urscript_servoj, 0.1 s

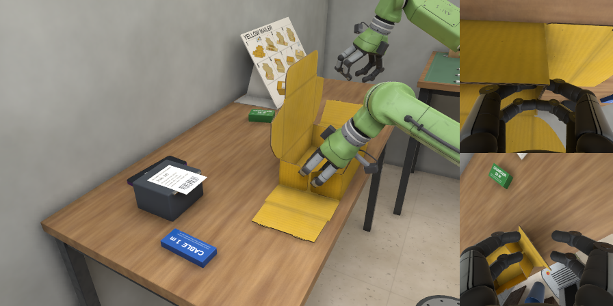R joints 12 -24 77 66 145 122 -102, 535 -264 176, 37 4 -93, -59 -77 -27, 44, tips 19 -30 130, 18 30 130, -18 30 131, -18 -30 131. L joints -16 -8 10 106 144 89 79, 534 107 48, 58 0 -81, 1 100 0, 0, tips 18 8 130, 18 -6 130, -18 -5 128, -18 5 128. Torso joints 692. Base. Camera 322 804 512, 46 -75 -48, -87 -50 -5
servoj([0.2076, -0.4219, 1.3502, 1.1473, 2.5305, 2.1222, -1.7801]) # right
rq_move(167) # right
set_thumb([0.019, -0.030, 0.130]) # right
set_index([0.018, 0.030, 0.130]) # right
set_middle([-0.018, 0.030, 0.131]) # right
set_ring([-0.018, -0.030, 0.131]) # right
servoj([-0.2825, -0.1342, 0.1820, 1.8587, 2.5160, 1.5597, 1.3795]) # left
rq_move(255) # left
set_thumb([0.018, 0.008, 0.130]) # left
set_index([0.018, -0.006, 0.130]) # left
set_middle([-0.018, -0.005, 0.128]) # left
set_ring([-0.018, 0.005, 0.128]) # left
set_torso([0.692])
set_base([0.000, 0.000, 0.0000])

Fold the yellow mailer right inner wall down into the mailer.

servoj([0.2437, -0.3976, 1.3463, 1.0754, 2.5670, 2.0808, -2.0907]) # right
rq_move(166) # right
servoj([-0.2818, -0.1253, 0.1724, 1.8385, 2.5225, 1.5491, 1.3891]) # left
rq_move(254) # left
set_thumb([0.018, -0.002, 0.124]) # left
set_index([0.018, 0.008, 0.121]) # left
set_middle([-0.018, 0.008, 0.120]) # left
set_ring([-0.018, -0.008, 0.120]) # left
set_base([0.000, 0.000, 0.0001])
